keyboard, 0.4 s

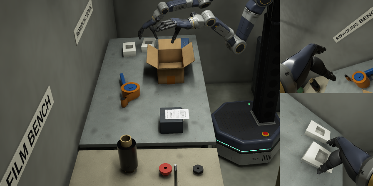R -19 1027 2225, 0 100 0, -99 0 16, 96, tips 15 -12 123, 21 106 124, 4 106 125, -13 107 122, -28 104 102. L 74 752 1645, -71 69 -15, 67 73 14, 96, tips 15 12 123, 21 -106 124, 4 -106 125, -13 -107 122, -28 -104 102. Base. Camera 1113, -4 56 83, 100 8 0

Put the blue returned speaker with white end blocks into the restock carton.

R> a2 f34
